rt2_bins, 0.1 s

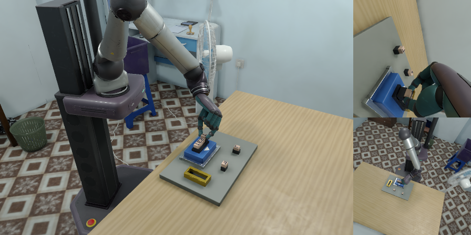R 463 -135 849, -20 -60 -78, 94 -33 2, 5, tips 15 33 124, 16 61 125, 7 45 63, -10 42 56, -22 42 51. Camera 566 -908 1424, -21 81 -54, 97 24 -2

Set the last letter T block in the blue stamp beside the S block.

0 128 128 127 128 128 128 255 128 128 128 128 128 128 128 128 128 128 128 128 128 128 128
